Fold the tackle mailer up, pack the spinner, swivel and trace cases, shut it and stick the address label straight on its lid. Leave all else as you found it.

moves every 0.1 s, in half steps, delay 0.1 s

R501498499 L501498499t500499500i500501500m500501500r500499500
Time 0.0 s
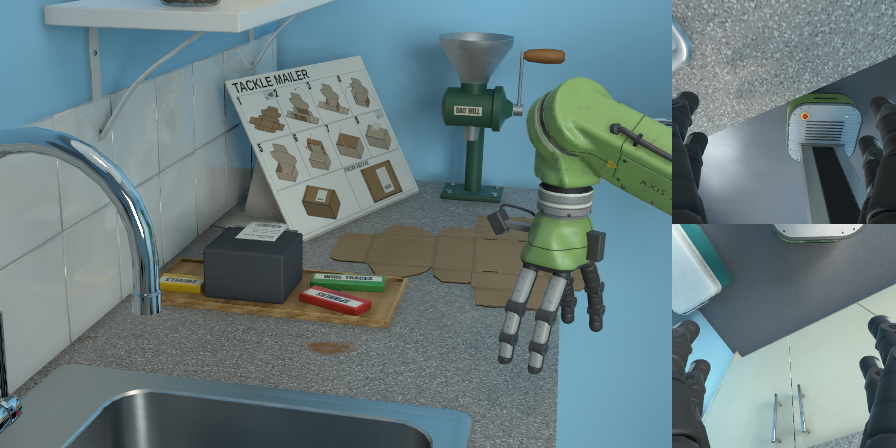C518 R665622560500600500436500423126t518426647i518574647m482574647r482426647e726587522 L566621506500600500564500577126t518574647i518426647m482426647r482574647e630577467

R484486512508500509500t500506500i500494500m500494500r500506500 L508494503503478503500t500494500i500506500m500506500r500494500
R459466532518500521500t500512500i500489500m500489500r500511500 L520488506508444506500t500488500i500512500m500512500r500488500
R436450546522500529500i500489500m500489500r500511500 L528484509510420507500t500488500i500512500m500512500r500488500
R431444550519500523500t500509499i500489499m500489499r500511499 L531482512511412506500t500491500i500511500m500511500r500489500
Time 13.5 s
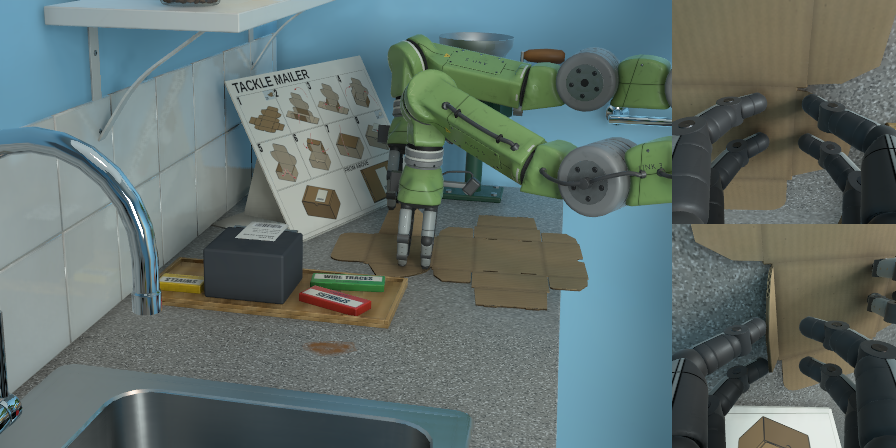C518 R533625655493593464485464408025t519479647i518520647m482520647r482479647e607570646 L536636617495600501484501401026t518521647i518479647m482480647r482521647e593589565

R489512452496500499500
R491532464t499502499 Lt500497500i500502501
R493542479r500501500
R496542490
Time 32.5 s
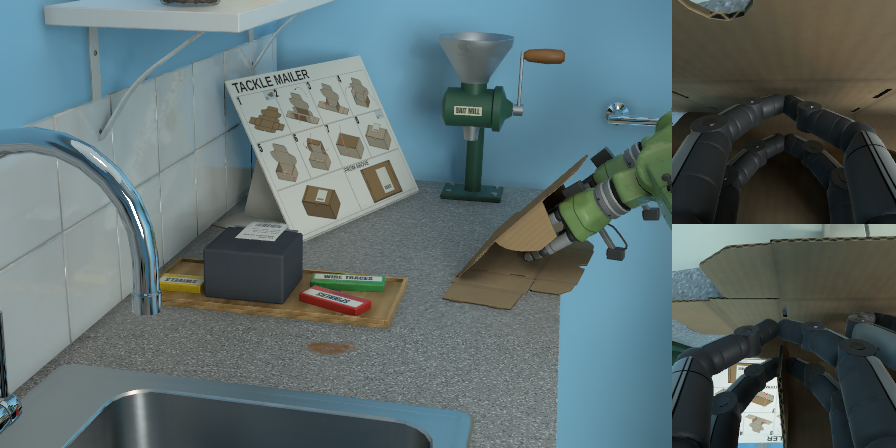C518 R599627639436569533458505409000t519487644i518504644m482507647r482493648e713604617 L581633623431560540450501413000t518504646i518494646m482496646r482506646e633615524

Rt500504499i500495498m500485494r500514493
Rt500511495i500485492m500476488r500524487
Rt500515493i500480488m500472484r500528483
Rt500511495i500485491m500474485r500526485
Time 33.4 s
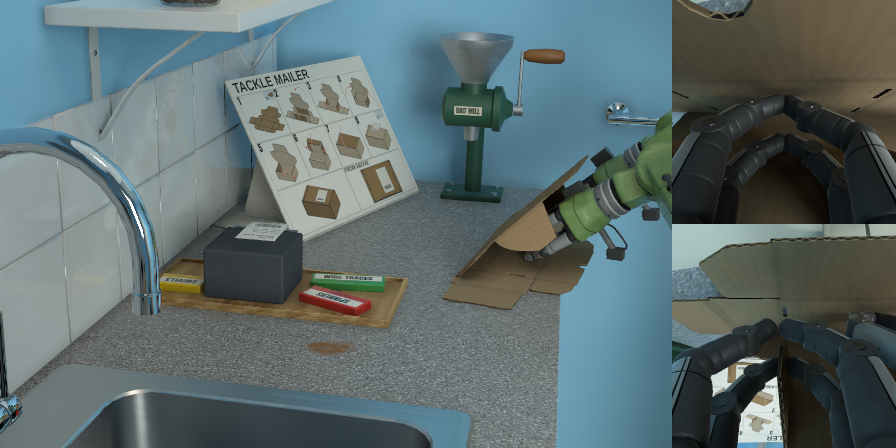C518 R599627639436569533458505409002t519487645i518505645m482507647r482492648e713604617 L581633623431560540450501413000t518504646i518494646m482496646r482506646e633615524

Rt500512495i500485491m500477487r500524487
Rt500515494i500480488m500472484r500529483
Rt500511496i500485492m500474486r500526485
Rt500503499i500495498m500484492r500517492
Rt500495502i500505503m500494498r500507497
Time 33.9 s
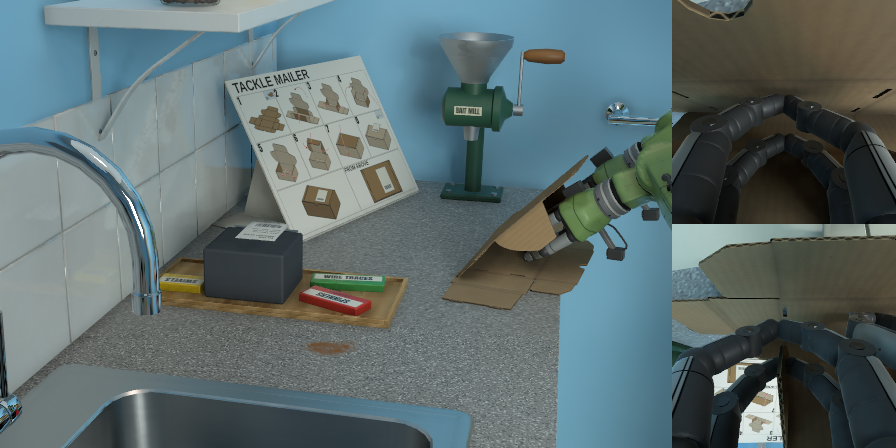C518 R599627639436569533458505409000t519490644i518501643m482506647r482493647e713604617 L581633623431560540450501413000t518504646i518494646m482496646r482506646e633615524

R496498501500500497500i500505502
R482476507492502483500
R466446511484502466500t500504498i500494497m500485493r500516493
R450434515478500457500t500512495i500483491m500476487r500525487
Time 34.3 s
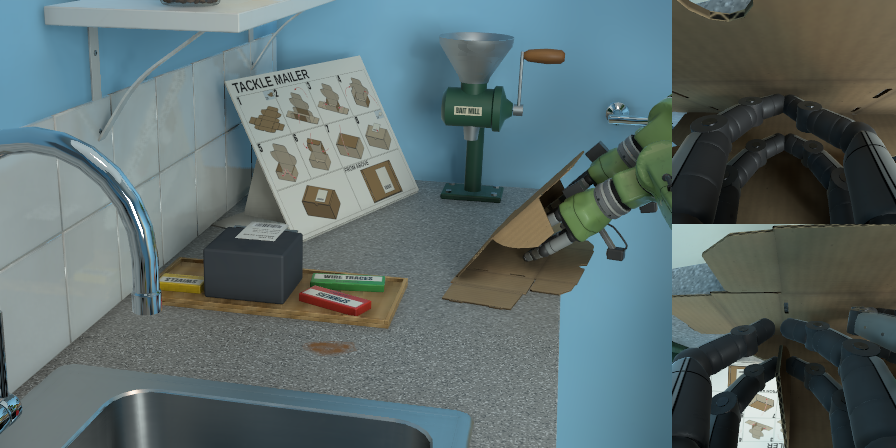C518 R598624640441575531458505409004t519486645i518506645m482507647r482492648e708605616 L581633623431560540450501413000t518504646i518494646m482496646r482506646e633615524

R440440519478498457500t500515493i500480488m500472483r500528483
R436448523477498459500i500484490
R437456525481498469500t500505498i500494497m500482491r500519491
R437470525486500480500t500497501i500504502m500492497r500508496
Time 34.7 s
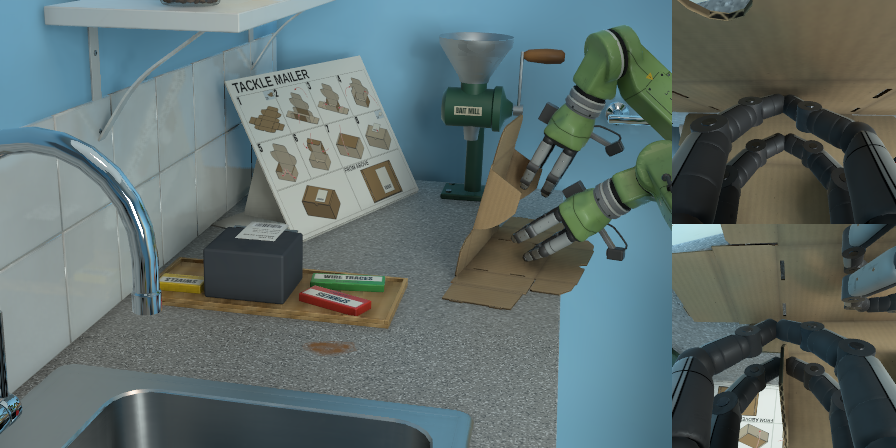C518 R587613644466593517460502408000t519490644i518501642m482506647r482494647e673600618 L581633623431560540450501413000t518504646i518494646m482496646r482506646e633615524

R439482523493500490500t500496501i500506502m500493497r500507497
R442488523496498496500t500496501i500505502m500493497r500507497
R456494518i500505502m500495498r500506498
R479498507499500501500t500496501i500508502m500502499r500498498
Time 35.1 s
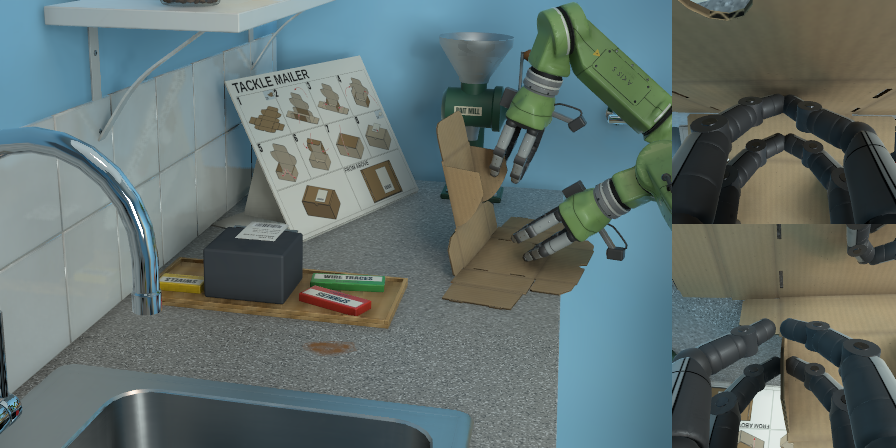C518 R575609649473596512461500408003t519486645i518506644m482507647r482492648e655591623 L581633623431560540450501413000t518504646i518494646m482496646r482506646e633615524

R494500500t500495501i500513502m500509499r500491499
Rt500495501i500512501m500511499r500489499
Rt500497501m500510500r500490500
hold
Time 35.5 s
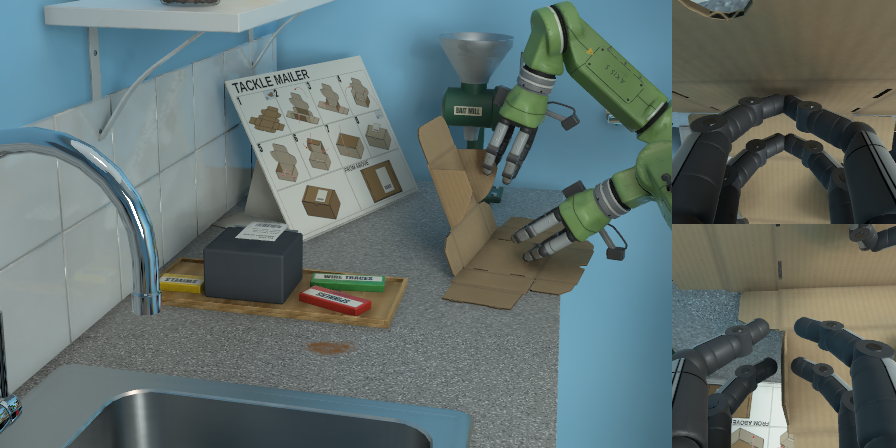C518 R574609650472595511460500408020t519481646i518517646m482515646r482484647e653590624 L581633623431560540450501413000t518504646i518494646m482496646r482506646e633615524

Rr500498500
Rt500501500i500500501
R514494492i500499500 L500514492496502499500
R540486481i500500501m500499500 L500494489
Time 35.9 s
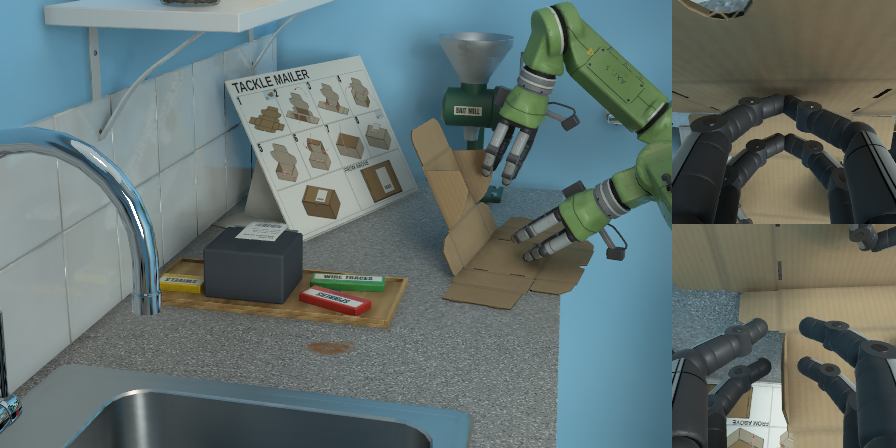C518 R574609650472595511461500408023t519481646i518520647m482519647r482481647e653591624 L581633623431560540450501413000t518504646i518494646m482496646r482506646e633615524

R540496467500500494500t500505500i500495500m500495500r500505500 L509480478497498500500
R516524456502502487500t500503499i500494498m500495498r500505498 L526466464500492503500
R491554450499502479500t500509497i500485495m500486495r500514495 L548470443503486506500
R477576450495502474500t500501500i500498500m500498500r500501500 L563482425503480509500
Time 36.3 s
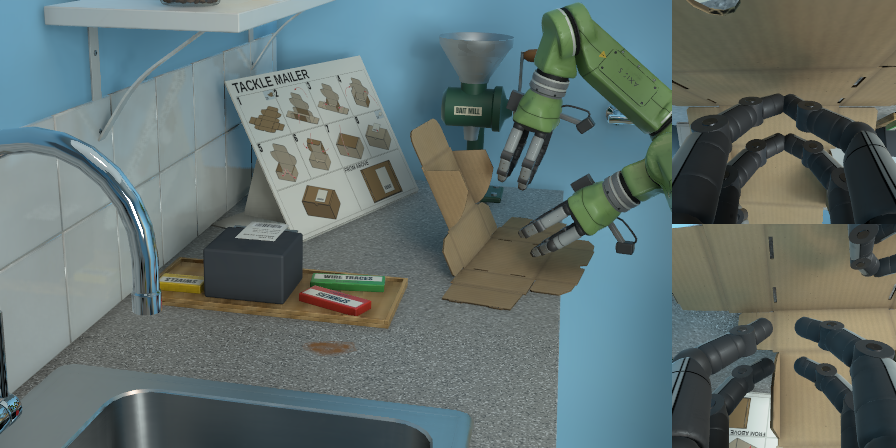C518 R579613641480597512460503408012t519485645i518513645m482513645r482486645e656590621 L586628616429560537454500411000t518504646i518494646m482496646r482506646e633614519

R471584461489500474500t500506498i500491497m500491497r500508497 L569498419501482507500
R468588478483498477500t500498502i500505503m500505503r500495503e452508508 L572512425
R473578493485500484500e463508508 L559530446
R486560497490500493500e482518507 L539548468t500486493i500521489m500521489r500479489e485496481
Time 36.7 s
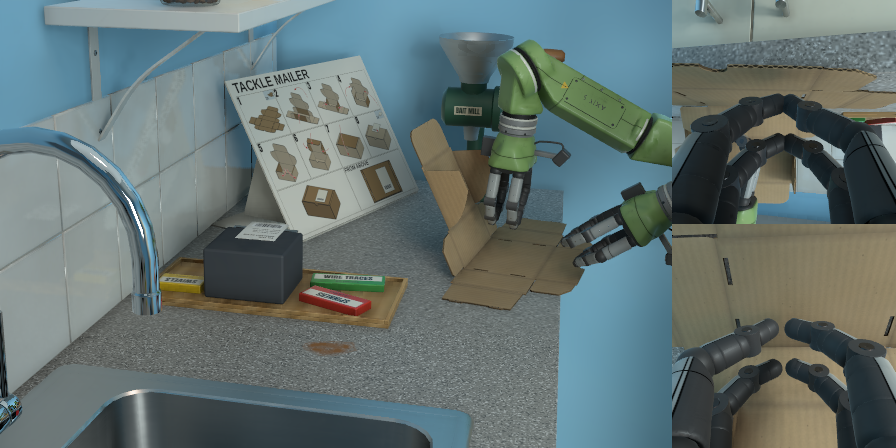C518 R573630636497600503460501408008t519487646i518512646m482512646r482488646e647591622 L599630601425557533460500408000t518504646i518494646m482496646r482506646e628611508

R497540500496500499500r500498501 L514552489t500493497i500511495m500511495r500489495
R501526501i500501500 L500540500t500498499i500504499m500504498r500496498
R503516500 L494526503m500503498r500497498
R503508500 L496512501t500498498i500504498
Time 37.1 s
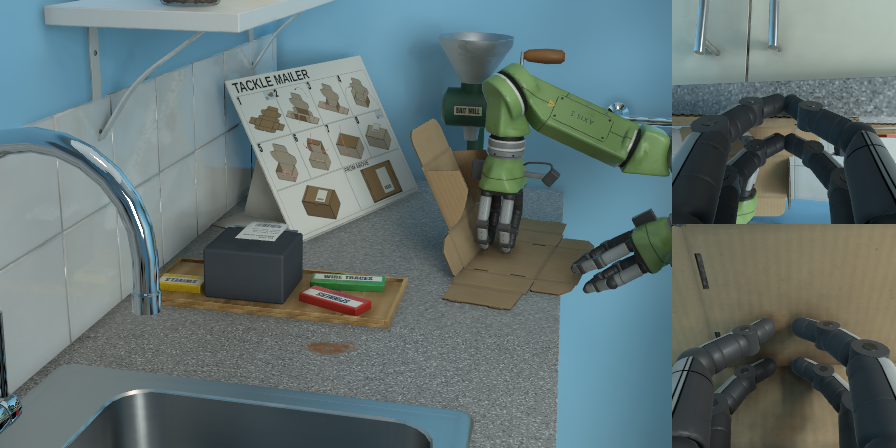C518 R572636636498600501460500408011t519486646i518514646m482514647r482486647e646594622 L600638600424557532461500408000t518506647i518494646m482495647r482507646e627612506

R503508500t500499500 Li500504498
hold
Ri500501501
Rt500499501i500502501
hold
L501500501
L500500503
Ri500502501
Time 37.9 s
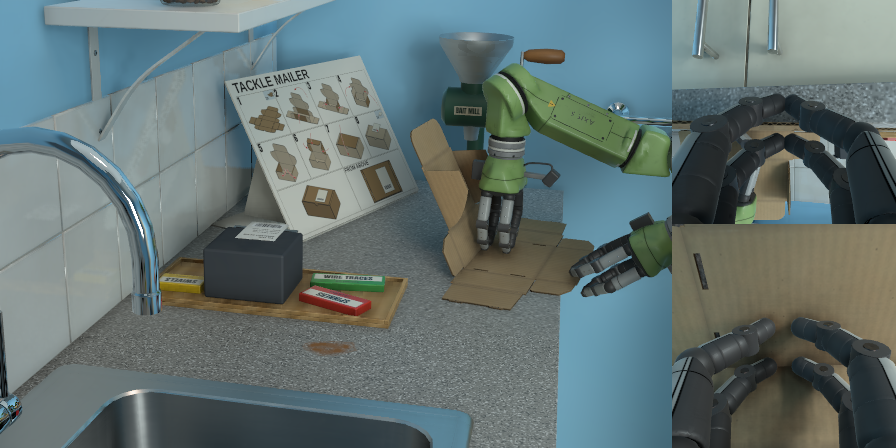C518 R572636636498600501460500408011t519486646i518514646m482514647r482486647e646594622 L600639600425557532461500408000t518507646i518494646m482494646r482507646e627612506

hold
Ri500503501 Li500503498m500503498r500497498
L497500500
R504512499 L487498504t500497498
R504516499t500498501i500503502 L476498507t500498499i500503499
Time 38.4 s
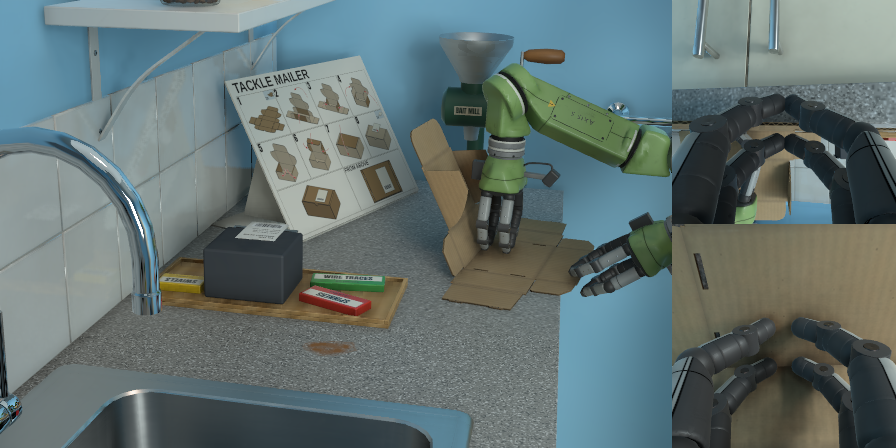C518 R572636636498600501460500408011t519486646i518514646m482514647r482486647e646594622 L600639600425557532461500408000t518506646i518494646m482494646r482507646e628612506

R503518497 L474498508
L479494507500502500500
R504520499t499498502i500504502 L486476505
L487456507t500493497i500509496m500509496r500491496
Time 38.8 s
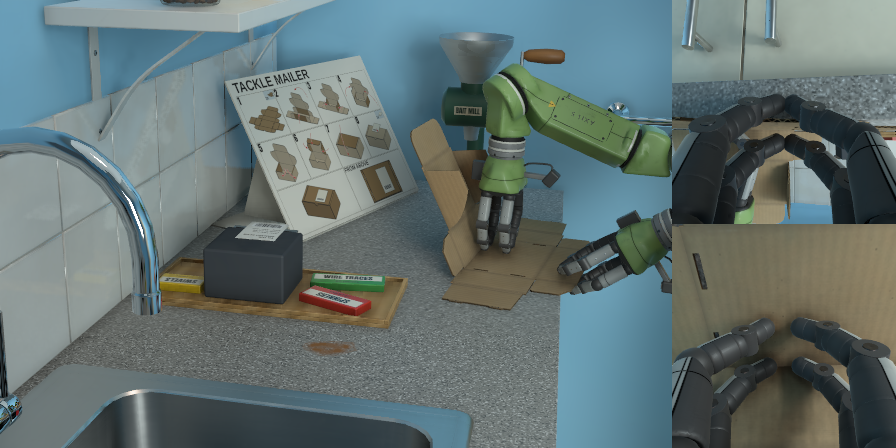C518 R572636635498600501461500408011t519486646i518513646m482514647r482486647e646595622 L595638601425558532460500408000t518507646i518494646m482494646r482507645e629613506

L479442510t500486494i500518491m500519491r500481491
R504520499i500505502 L469438516t500481490i500525486m500525486r500475486
L454444522r500475486
L444458526m500525486
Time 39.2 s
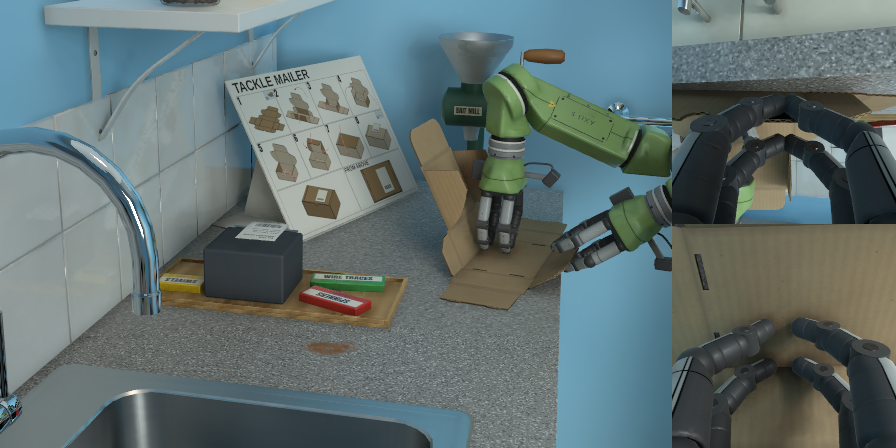C518 R572636635498600502460501408011t518486646i518514646m482514647r482486647e646594622 L591628603425558533460500408000t518505646i518495645m482496645r482506645e631612509

Rt500497502 L436474529
Ri500505502 L436492529500500500500t500482491r500475487
L446506525499500496500i500525486
L457514519496500490500t500484493i500522489m500522488r500477489
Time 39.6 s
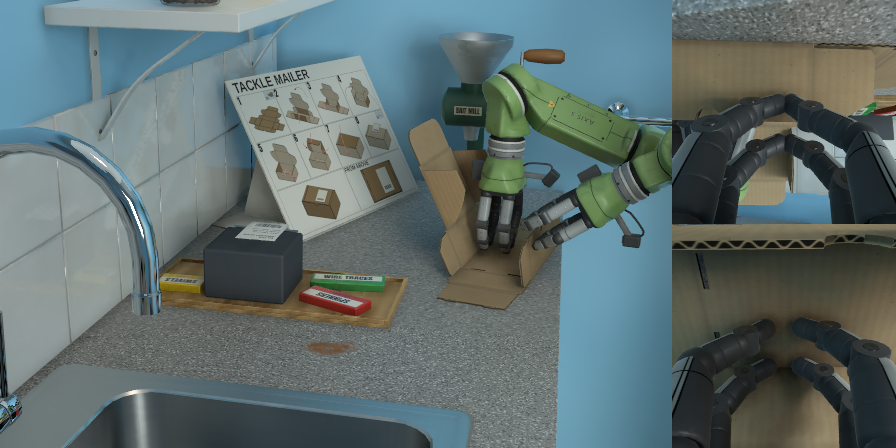C518 R572636635498600501460501408011t518486647i518514646m482514647r482486647e646594622 L579623608425558532460499408000t519505646i518495645m482496646r482506645e634613516

Rt501496501 L469516514495500486500t500489496i500515494m500515494r500485494
Rt501496502 L476514510493500484500t499487495i500518492m500518492r500482492
L487510507t500486493i500521490m500521489r500480490
Rt501496502i500506503 L499504501499500496500t500484492i500523488m500523487r500477488
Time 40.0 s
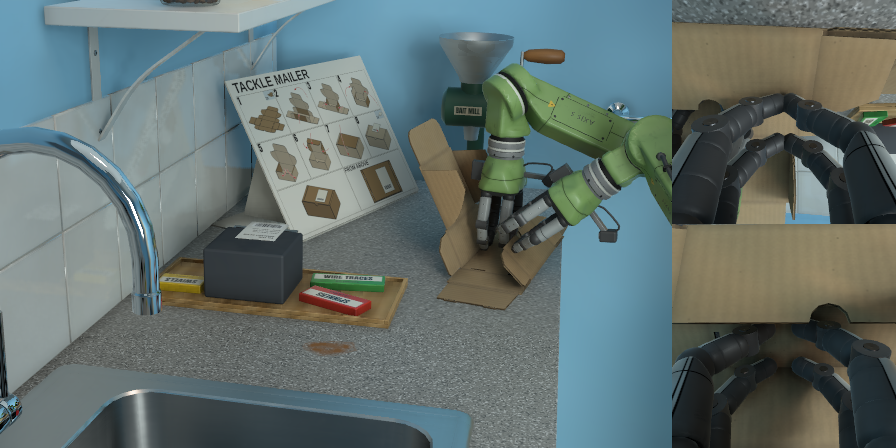C518 R572636635498600501461500408011t518486646i518514646m482514647r482486647e646595622 L573625611431567530460500408000t519504647i518494646m482495647r482506647e634613524

L527490491t500484491r500477487
L551480478t500483491i500524487m500524486
L563482473r500477487
L560492473
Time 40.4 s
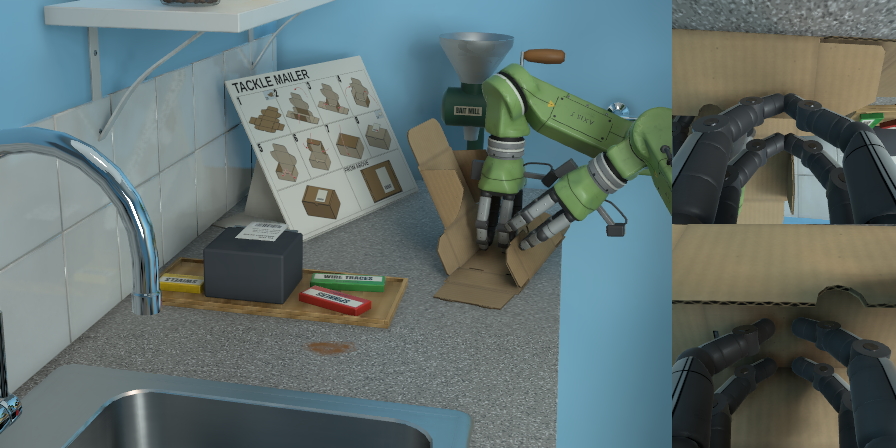C518 R572636635498600501461500408011t518486646i518514646m482514647r482486647e646594622 L578623609432567530460500408000t519505647i518494646m482495647r482506647e634612522

Rt501495502 L550502480
R507516499 L541508479499500499500
R507498499i500507503 L546506464495500489500
R507484499500496500500t501492502i500510503m500504500r500497500 L550502443492500477500
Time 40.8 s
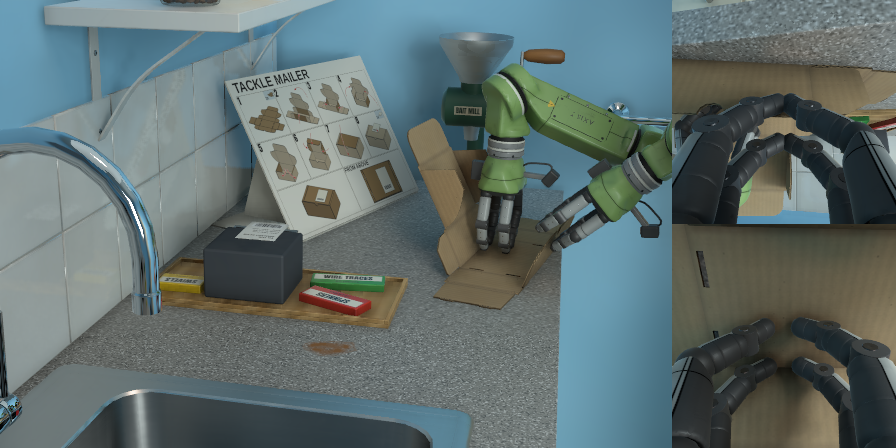C518 R572636635498600501461500408012t518486647i518514646m482514647r482486647e646594622 L588623604432567530460500408000t519504647i518494646m482496647r482506647e633611515

R507478499500478500500t500486501i500517502m500509500r500491500 L531510431494506459500
R511482497500454500500t499491499i500510499m500511500r500489500 L507524429497512445500t500484491i500523487m500523486
R517490495499424499500t499496498i500504498 L485528439499514442500t500490495i500514493m500514492r500486493
R520494495500400497500i500499498 L474528456498512446500t500497498i500505498m500505497r500495497
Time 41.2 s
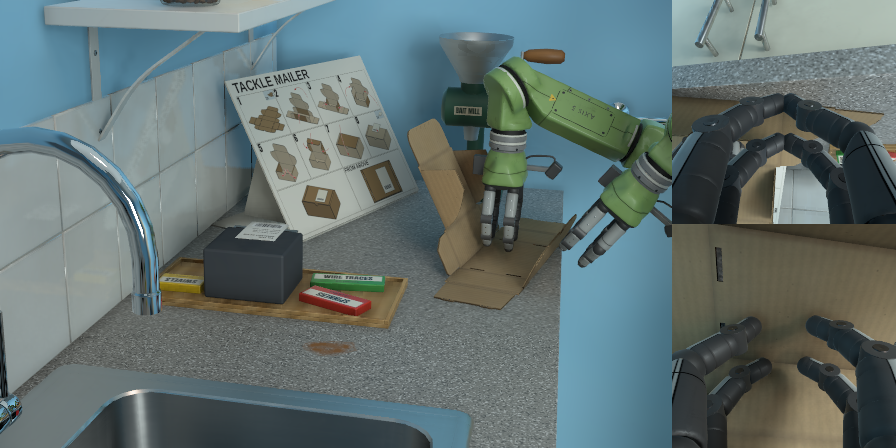C518 R573633635499600501476500403037t519473648i518527649m482521647r482479647e647592622 L594626592453583529457507410000t519504647i518494646m482496647r482506647e637608506

R520498497500392497500i500498499 L455522482494506456500t500498498i500503498m500503498r500497498
R518502499501392499500t500501500 L445516501491502467500t500498498
R517506500500390500500e517494497 L462508504495500483500
R514508497500394500500e514502497 L486502500497500494500
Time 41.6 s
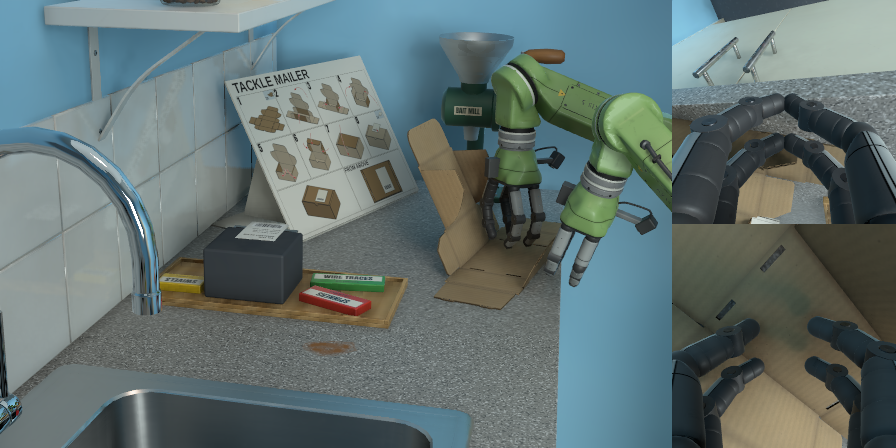C518 R577633634500600500546500411036t518474646i518526647m482525647r482475647e651588622 L587631587484595528456519412000t519506646i518493646m482494647r482507646e641607517

R513508496500412500500e510502499
R511508495500436500500e507504499
R507514499500466500500e504512499 Lm500504498e500500500
R503520500
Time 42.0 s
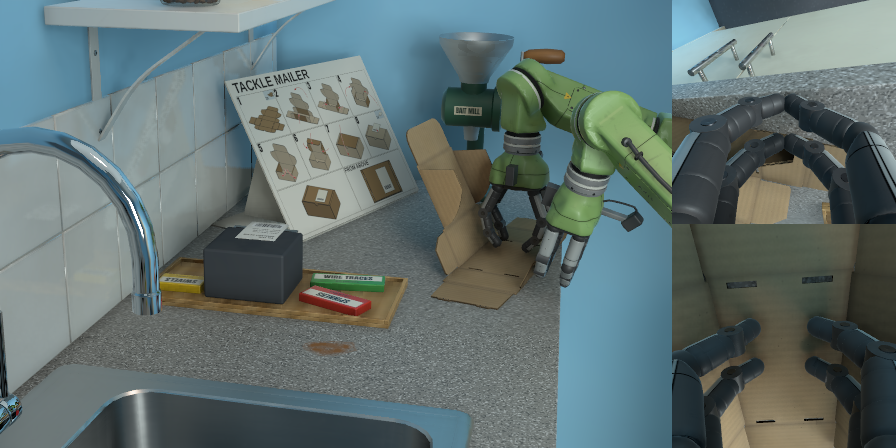C518 R579634634500600500590500456035t518475647i518526647m482525647r482475647e653588621 L585631586486595527456519412000t519506646i518493646m482494647r482507646e640607519

R500524500 Lr500497498
R500526500i500499500 Lt500498499
Ri500498500
R503526500
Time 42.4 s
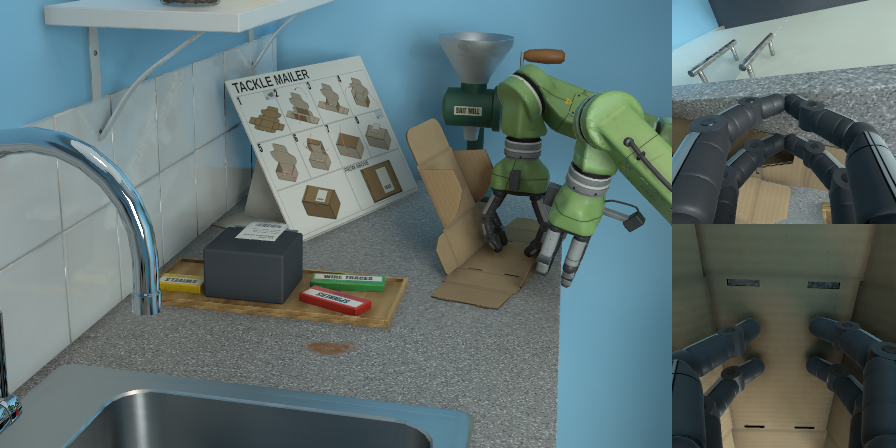C518 R579636634500600500592500461036t518475647i518527646m482526646r482475646e653590621 L586631586486595527456519412000t519506646i518494646m482494646r482507646e640607519

Ri500497501m500499501 Lt500497498
Lm500503498
hold
Ri500496501m500498501 Li500503499
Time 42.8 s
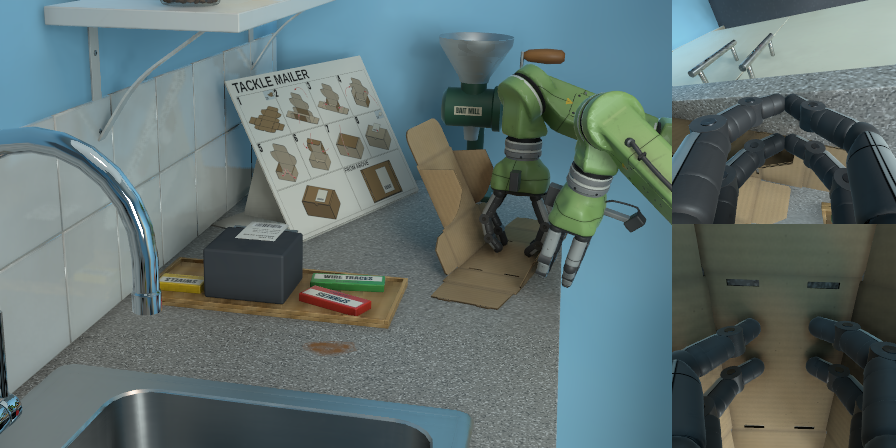C518 R579636634500600500592500461036t518474647i518527646m482526646r482475646e653590621 L586631586486595527456519412000t519507646i518494646m482494646r482507646e640607519

L494502503
Rr500500501 Lt500498499
Ri500496501 L494502503
Ri500495501r500500501
hold
Rm500498501
L477502505500504500500
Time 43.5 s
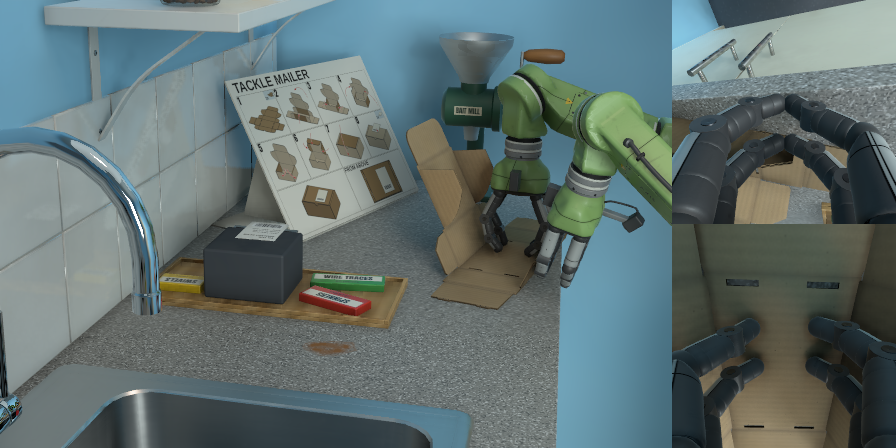C518 R579636634500600500592500461036t518474647i518527646m482526646r482474646e653590621 L585631586486595527456519412000t519507646i518494646m482494646r482507646e640607520

Ri500495501 L445502515501510499500t500497499
Ri500495501 L420504524501512499500
L415506535501506499500
L424504543504502499500
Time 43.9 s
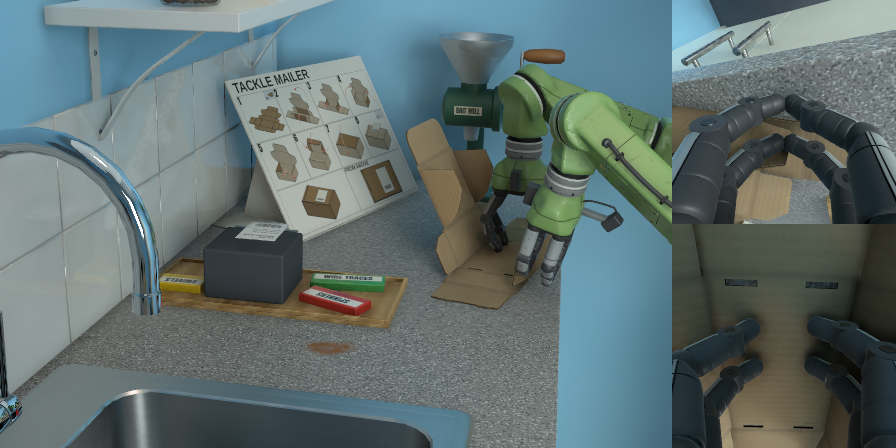C518 R580636634500600500592500461035t518475647i518526647m482525647r482474647e653590621 L577632589488595528452520415000t519507646i518494646m482494646r482507646e635607526

L440502550506502494500
L467500555511504489500
Ri500494501r500501501 L493496562519504479500
Ri500494500 L518496558522504476500
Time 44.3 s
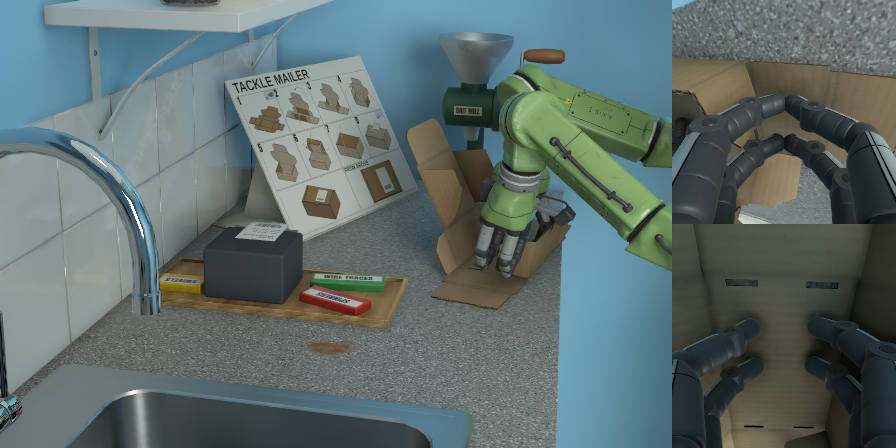C518 R579636634500600500592500461036t518475647i518526647m482525647r482474647e653590621 L565632598493594533451525417000t519507646i518494646m482494646r482507646e623607535

L532498547520504481500
L538504533517504486500
L535508519511502492500
Ri500493500 L524508510506502494500
